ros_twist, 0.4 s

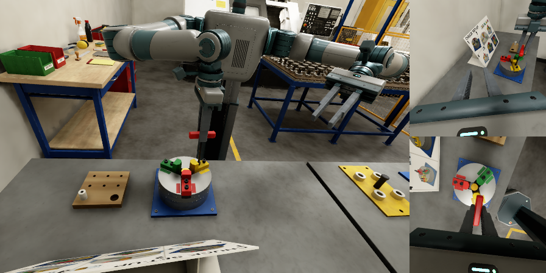R 637 -68 228, 0 0 -100, -95 -32 -1, 17. L 658 247 353, 61 -57 -54, -68 -73 0, 32. Base. Camera 1147 -50 567, -83 -2 -56, -10 99 12

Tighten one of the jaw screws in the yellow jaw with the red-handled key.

right_twist: {linear: {x: 0.001, y: 0.002, z: 0.020}, angular: {x: -0.01, y: 0.01, z: 0.89}}
right_gripper: {position: 0.000}
left_twist: {linear: {x: 0.000, y: 0.000, z: 0.000}, angular: {x: 0.00, y: 0.00, z: 0.00}}
left_gripper: {position: 0.032}
cmd_vel: {linear: {x: 0.000, y: 0.000}, angular: {z: 0.000}}
